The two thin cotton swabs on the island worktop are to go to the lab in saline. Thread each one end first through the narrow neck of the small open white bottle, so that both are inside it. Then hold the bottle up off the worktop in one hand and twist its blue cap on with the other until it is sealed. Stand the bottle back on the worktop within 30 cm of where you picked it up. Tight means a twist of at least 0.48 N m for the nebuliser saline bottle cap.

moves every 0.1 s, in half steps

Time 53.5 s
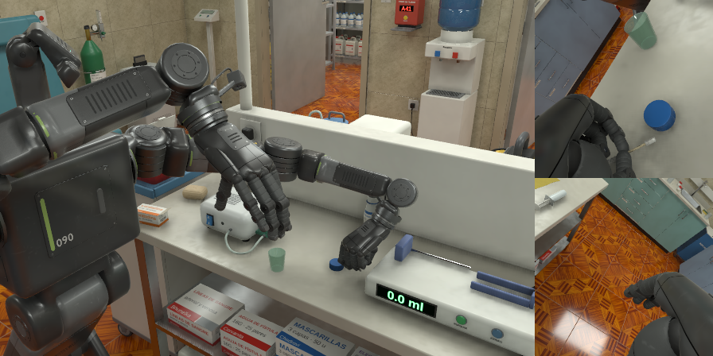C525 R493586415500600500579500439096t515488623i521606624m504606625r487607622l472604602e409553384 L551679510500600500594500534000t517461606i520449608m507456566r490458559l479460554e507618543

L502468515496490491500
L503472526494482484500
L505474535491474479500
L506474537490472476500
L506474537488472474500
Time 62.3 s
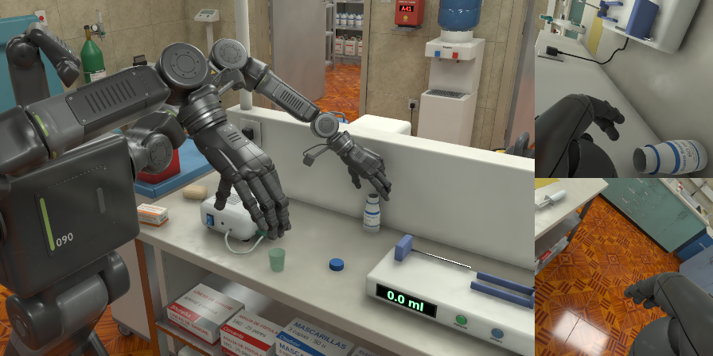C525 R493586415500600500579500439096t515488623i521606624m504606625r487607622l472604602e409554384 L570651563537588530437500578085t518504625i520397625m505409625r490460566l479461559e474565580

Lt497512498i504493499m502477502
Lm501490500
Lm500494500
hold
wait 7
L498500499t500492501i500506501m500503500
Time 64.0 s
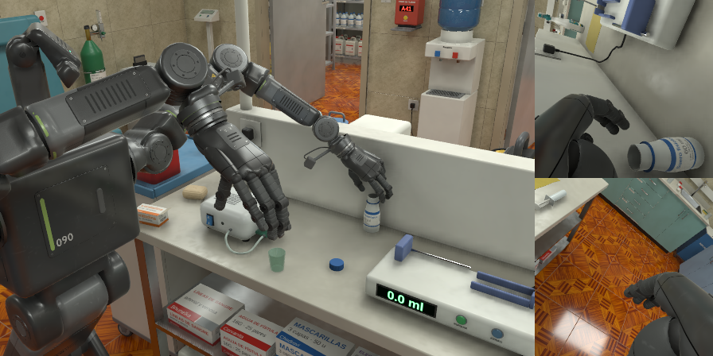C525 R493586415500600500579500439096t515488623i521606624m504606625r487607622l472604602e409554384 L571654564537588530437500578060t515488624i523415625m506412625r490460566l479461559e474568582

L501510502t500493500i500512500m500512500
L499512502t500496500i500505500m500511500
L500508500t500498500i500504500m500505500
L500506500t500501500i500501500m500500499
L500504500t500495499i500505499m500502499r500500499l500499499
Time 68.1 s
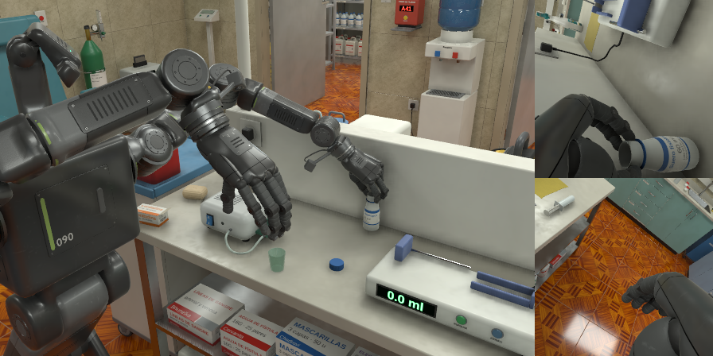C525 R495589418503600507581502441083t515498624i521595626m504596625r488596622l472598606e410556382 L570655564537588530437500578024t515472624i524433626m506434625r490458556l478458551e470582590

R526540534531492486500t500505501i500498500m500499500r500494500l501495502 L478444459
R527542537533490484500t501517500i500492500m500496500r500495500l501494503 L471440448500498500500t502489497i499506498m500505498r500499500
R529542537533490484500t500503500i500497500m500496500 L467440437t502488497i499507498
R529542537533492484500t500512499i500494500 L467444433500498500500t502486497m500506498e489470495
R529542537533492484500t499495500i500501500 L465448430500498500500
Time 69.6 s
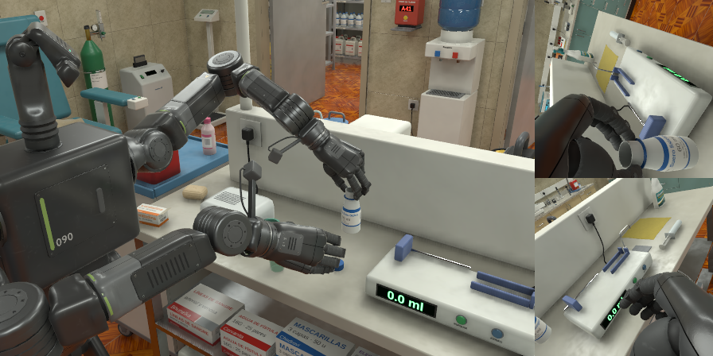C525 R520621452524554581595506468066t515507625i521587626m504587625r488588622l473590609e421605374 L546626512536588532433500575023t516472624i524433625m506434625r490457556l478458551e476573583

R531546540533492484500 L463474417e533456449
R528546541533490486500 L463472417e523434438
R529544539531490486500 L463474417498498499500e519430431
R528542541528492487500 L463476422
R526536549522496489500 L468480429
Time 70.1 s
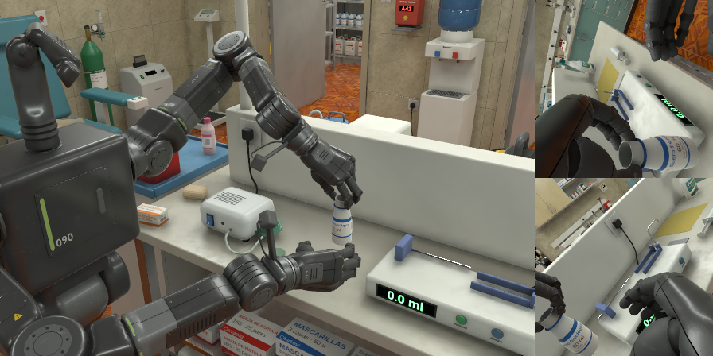C525 R528632463521526594597502478066t515507625i521587626m504587625r488588622l473590609e425626385 L538620491535588533432500573023t516472624i524433625m506434625r490457556l478458551e482557566

R520526549515498492500e518546557 L474482445500500500500
R511514544e520506534 L480486461
R504504530e516488517 L484490475
Re509488507 L491494487
R498498501
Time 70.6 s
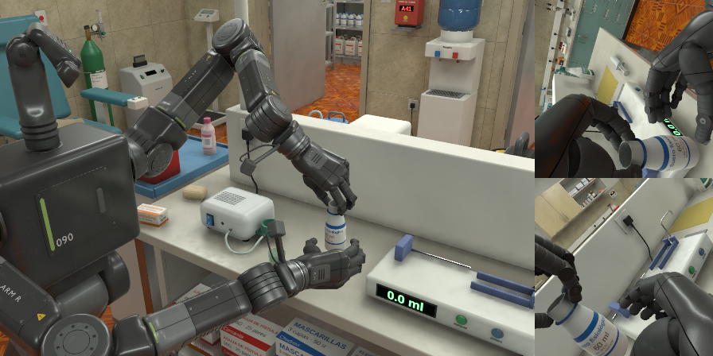C525 R532636472521519596598500479066t515507625i521587626m504587625r488588622l473590609e428631394 L533618482535588533432500573023t516472624i524433625m506434625r490457556l478458551e483550557

hold
hold
Lt500487497
hold
R494496498 L496496501
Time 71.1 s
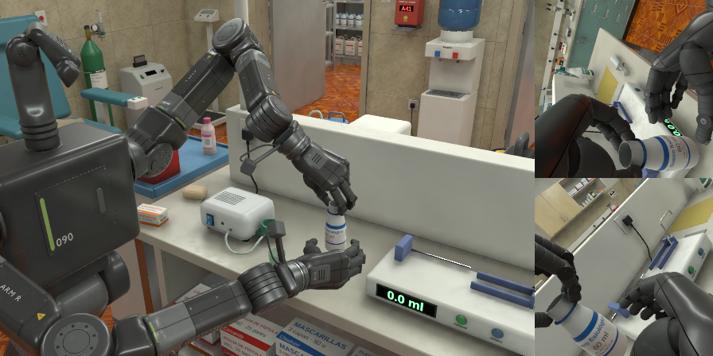C525 R532636472521519596598500479066t515507625i521587626m504587625r488588622l473590609e428631394 L534618482535588533432500573023t516472624i524433625m506434625r490457556l478458551e483550557

R494494498
L494496500
R496496501
hold
hold
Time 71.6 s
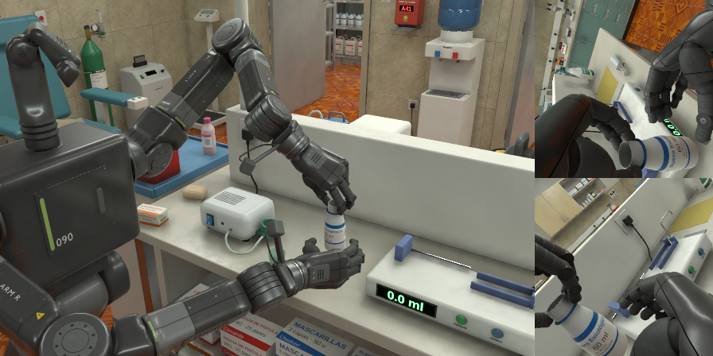C525 R531636472521519596598500479066t515507625i521587626m504587625r488588622l473590609e428630393 L533618482535588533432500573023t515472624i524433625m506434625r490457556l478458551e483550557

R500496515e511486507 L498496499
R504498532e521474516
R507498552e529468529
R510498561e531470540
R511498565e533472546
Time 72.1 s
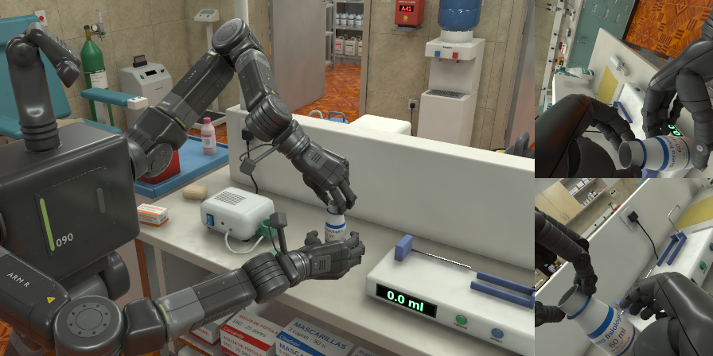C525 R533636481521519596598500479066t515507625i521587626m504587625r488588622l473590609e433625398 L533618482535588533432500573023t515472624i524433625m506434625r490457556l478458551e483550557

R511498565t500501500i500499500m500497500r500497500l500497500e530472550
R509498556t500507500i500493500m500492500r500492500l500491500e526476549
R508496548t500510500i500489500m500488500r500488500l500488500e523482546
R505500535t500510500i500489500m500488500r500488500l500488500e515488535
R502498523t500510500i500489500m500489500r500489500l500495500e510490524
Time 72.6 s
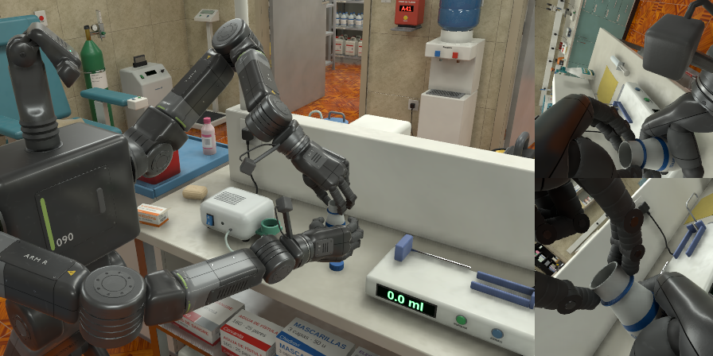C525 R536636495521519596598500479046t515515625i521577626m504576625r488577622l473577609e439620408 L533618482535588533432500573023t515472624i524433625m506434625r490457556l478458551e483550557

R499496510t500509500i500494500m500495500r500495500l500495500e506494514
Rt500503500i500495500m500497500r500497500e502500507 L496496499
hold
Rt500506498i500494499m500496499r500492500l500492500
Rt501519495i500489497m500494498r500492500
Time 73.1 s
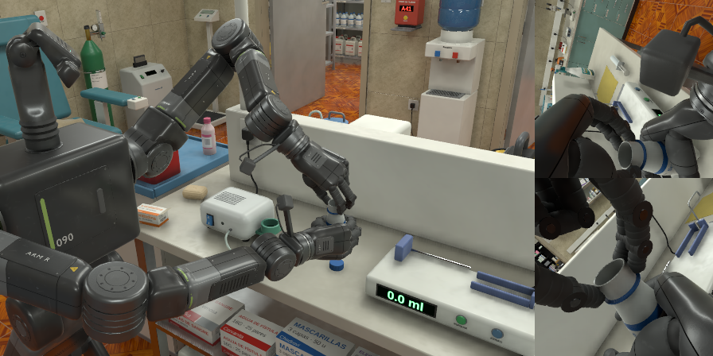C525 R536636496521519596598500479031t515523624i521568626m504569625r488569622l473571609e439619409 L533618482535588533432500573023t515472624i524434625m506434625r490457556l478458551e483550557

R498498501t503530490i499484495m500491497l500494500
Rt503530487i499484494m500491497
Rt502519491i500490496
Rt501509497i500491498m500495500r500496500l500496500
Rt501508497i500490497m500496500r500495500l500495500
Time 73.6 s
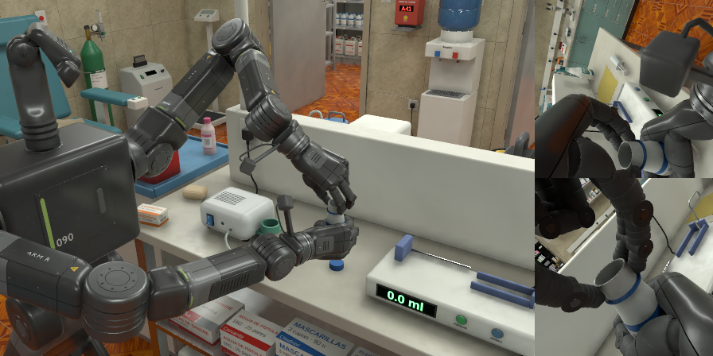C525 R536636496521519596598500479000t517549617i521557622m504557622r488562622l473564609e439619410 L533618482535588533432500573023t515472624i524434625m506434625r490457556l478458551e483550557

Rt502511496i499488497m500495500r500495500l500494500 Lt503487496i498507498
Rt502513494i499486495m500495499r500495500l500495500
Rt502515493i499485495m500496499r500496500l500496500
Rt502516492i499484494m500496499r500496500l500497500
Rt503517491i499483493l500498500
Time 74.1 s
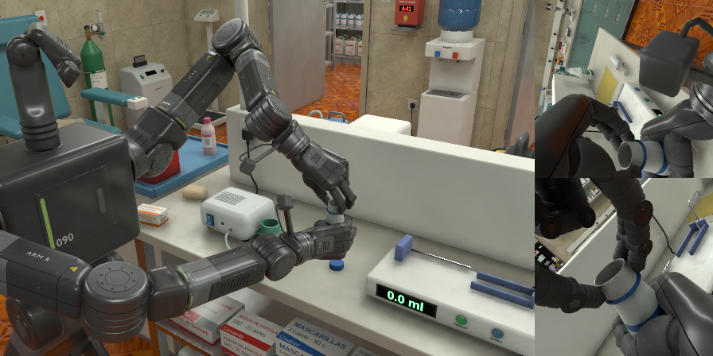C525 R536636496521519596598500479000t516548618i520556624m504552622r488554622l472556609e439619410 L533618482535588533432500573024t515472624i523434625m506434625r490457556l478458551e483550557

Rt503518491m501496499r500498500l500498500e498520508 Lt501493499i500504499m500503499
Rt503519491i502482493 Lt500499500i500499500m500501500
Ri503482493 Lt500501500m500499500
Rt503519490m500496498r501495498l500499500 Lt500501500i500498500m500498500
R498496499 Lt500501500i500498500m500497500
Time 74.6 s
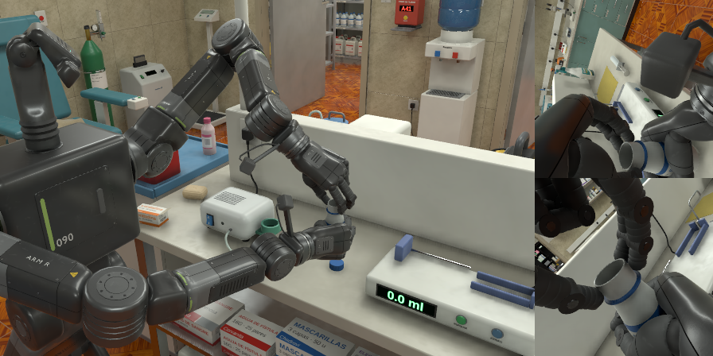C525 R536636497521519596598500479000t516549618i521554624m505551622r488552622l472554609e439622410 L533618482535588533432500573027t515475624i523433625m506433625r490457556l478458551e483550557

Lt500502500i500497500m500497500
Lt500505500i500495500m500495500r500502504l501502502
Lr500501503l500501502
Lt500503500r500502507l500501504
Lr500501505l500501503
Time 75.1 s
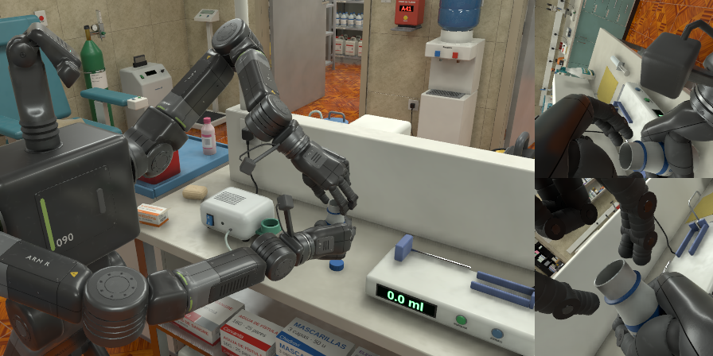C525 R536636496521519596598500479000t515549618i520555624m504550622r488550621l472554609e439622410 L533618482535588533432500573038t515480624i523427625m506427625r490459560l478459553e483550557

L496488499t500504500i500495500m500495500r500500504l501503504
L496472499t500507500i500493500m500492500r500500502l501502503
L497444503r500500502l501500504
L499418510498498501500m500497500
L503412526495496505500r500500501
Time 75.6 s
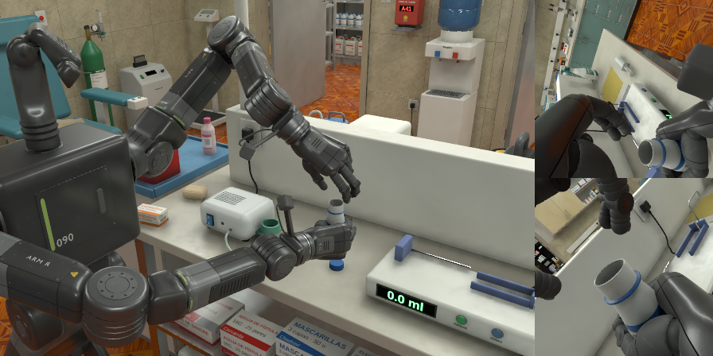C525 R536636496521519596598500479000t515549618i520555624m504550622r488550621l472554609e439622410 L534608483535588532432500573051t514486624i523420625m506420625r490459565l479461559e480548559

L508432548489494509500
L511480565484494514500
L515534573480492519500
L515572575480490521500
L515584573478488519500
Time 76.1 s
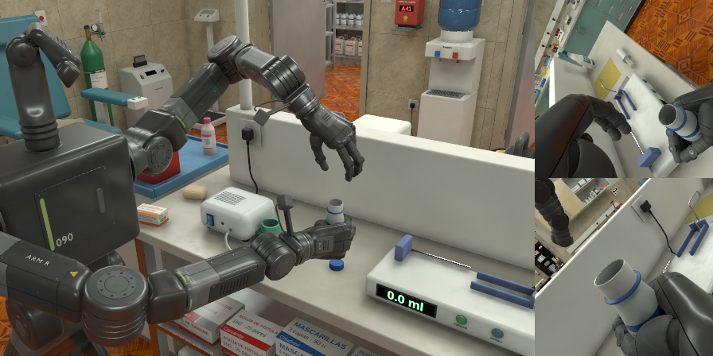C525 R536636497521519596598500479000t515549618i520555624m504550622r488550621l472554609e439622410 L537607498521596521427501568052t514487624i523420625m506420625r490459566l479461560e478565577

L510576561481490516500
L505554535489496511500
L502536517494498507500e496554515
L502530517496496505500
L502528521496496505500
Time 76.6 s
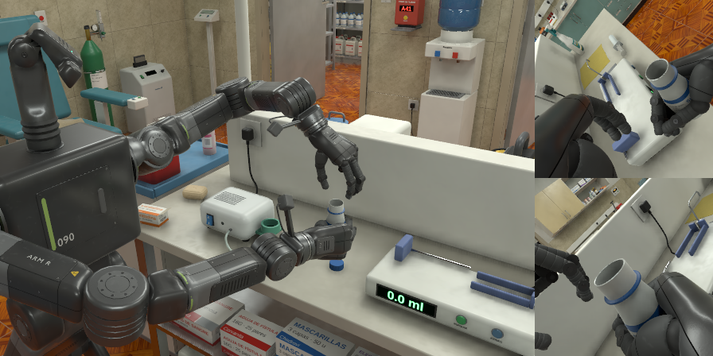C525 R537636496521519596598500478000t515549618i520555624m504550622r488550621l472554609e439622410 L538622508510599510424501565052t514487624i523420625m506420625r490459566l479461560e478589586

L502530523494496507500
L506552531492496508500
L508580539489494509500r500501501
L506600539490494508500
L504606532492496506500
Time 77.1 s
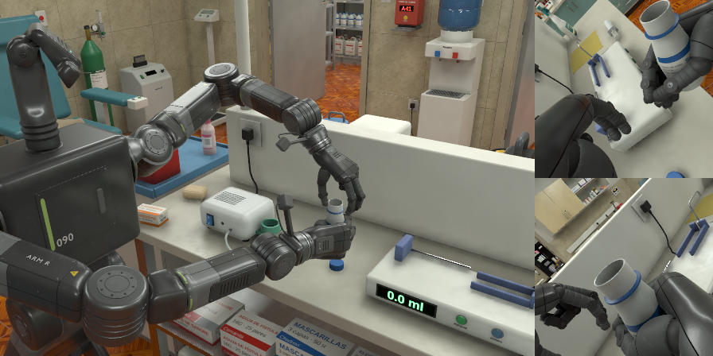C525 R536636497521519596598500479000t515549618i520555624m504550622r488550621l472554609e439622410 L540639516502600503421500561052t514487624i523420625m506420625r490460566l479461560e470581589

L502608521495498505500
L501610513
L500604508
L500590506500498500500
L498570506
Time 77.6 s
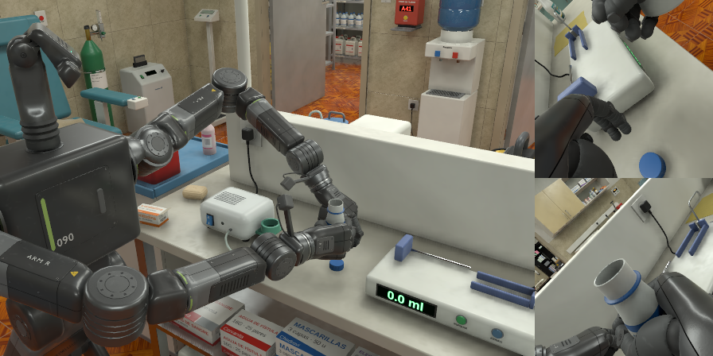C525 R536636496521519596598500479000t515549618i520555624m504550622r488550621l472554609e439622410 L541664520500600500421500561052t514487624i523420625m506420625r490460566l479461560e474586588

L497548503
L498524501500500500500
L498508499
hold
hold
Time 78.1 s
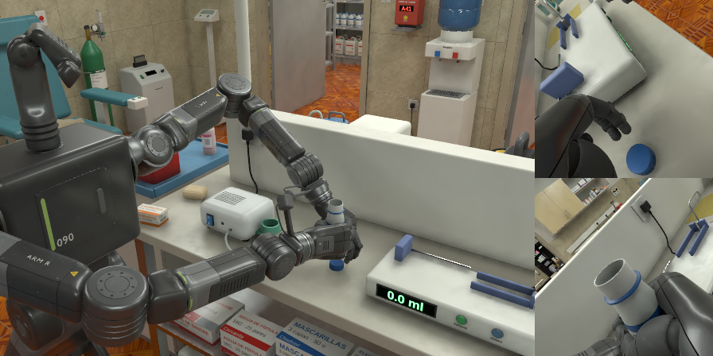C525 R536636496521519596598500479000t515549618i520555624m504550622r488550621l472554609e439622410 L541673521500600500420500560052t514487624i523420625m506420625r490460566l479461560e476589588

hold
hold
hold
L499496498
L499496496
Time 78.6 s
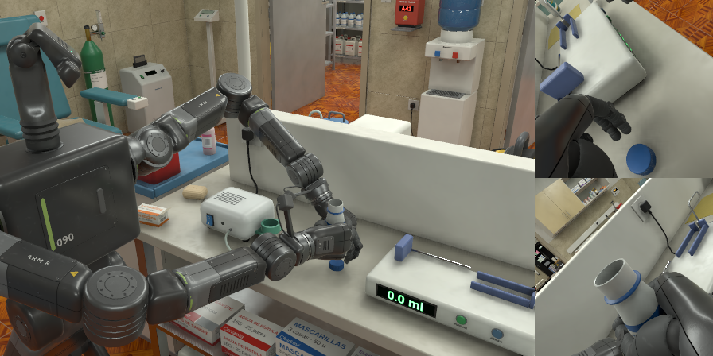C525 R536636496521519596598500479000t515549618i520555624m504550622r488550621l472554609e439622410 L541673521500600500420500560052t514487624i523420625m506420625r490460566l479461560e476589588

hold
hold
hold
L496508499
L496518499
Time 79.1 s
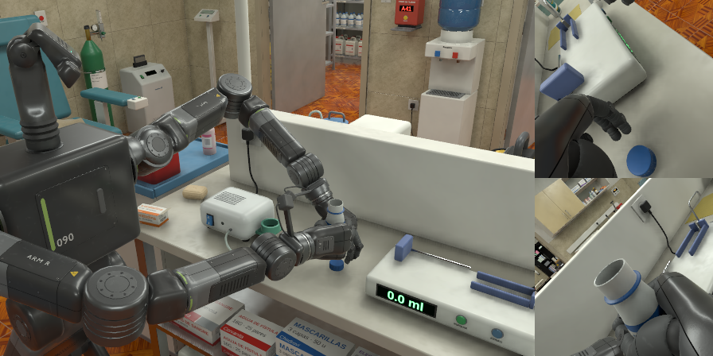C525 R536636496521519596598500479000t515549618i520555624m504550622r488550621l472554609e439622410 L541673520500600500420500560052t514487624i523420625m506420625r490460566l479461560e476589588

L496524499
L498524499
L498520499
L498512499
L497506497
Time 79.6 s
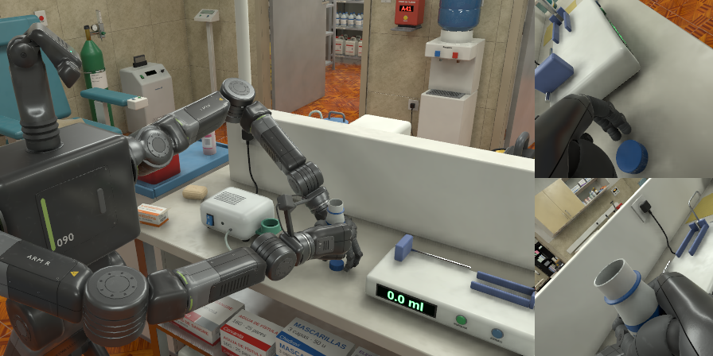C525 R536636497521519596598500479000t515549618i520555624m504550622r488550621l472554609e439622410 L541679520500600500420500560052t514487624i523420625m506420625r490460566l479461560e478592587

hold
hold
Lt501497500i500503500m500503500
Lt501495500i500505500m500505500
L498496499t500495500
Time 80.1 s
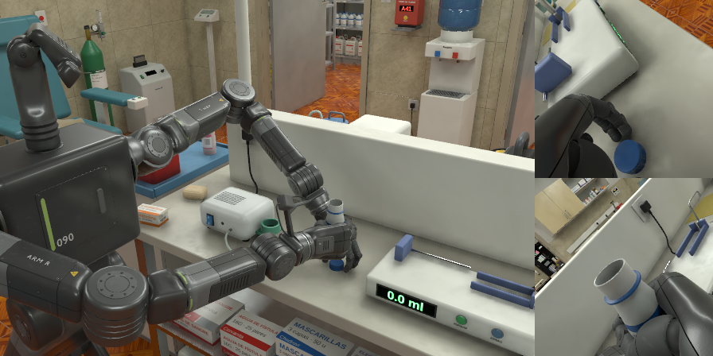C525 R536636496521519596598500479000t515549618i520555624m504550622r488550621l472554609e439622410 L541680520500600500420500560047t515484624i523423625m506422625r490460566l479461560e478592587

Lt500496500i500505500m500505500
Lt500496500i500505500m500505500
Lt500496500i500505500m500505500
Lt500496500i500505500m500505500
Lt500496500i500505500m500505500
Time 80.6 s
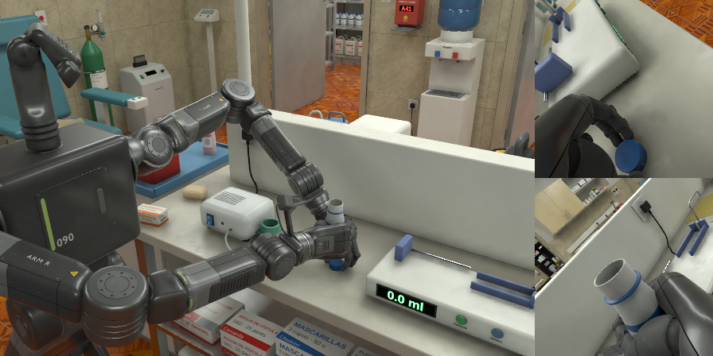C525 R536636496521519596598500479000t515549618i520555624m504550622r488550621l472554609e439622410 L541680520500600500420500560033t515478624i523430625m506430625r490460566l479461560e478592587

Lt500496500i500505500m500505500
Lt500498500i500501500m500501500
Lt500491498i500503499m500502499r500499498l500500499
Lt501484496i499505498m500505498r500500497l500500497
Lt502482495i499508498m499507497r500500497
